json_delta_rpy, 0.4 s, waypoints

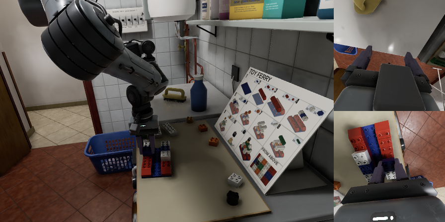R 216 -246 57, 0 0 -100, -99 16 0, 30. L 294 260 137, 0 0 -100, 0 -100 0, 94. Base. Camera 205 -878 474, 13 91 -40, 98 -17 -7

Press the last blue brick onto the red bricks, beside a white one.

{"right": {"position": {"x": 0.1, "y": 0.0, "z": -12.0}, "rotation": {"roll": 0.0, "pitch": 0.0, "yaw": -0.1}, "grip": 0.00}, "left": {"position": {"x": 0.0, "y": 0.1, "z": 0.1}}, "base": {"forward": 0.0, "left": 0.1, "turn_left": 0.0}}
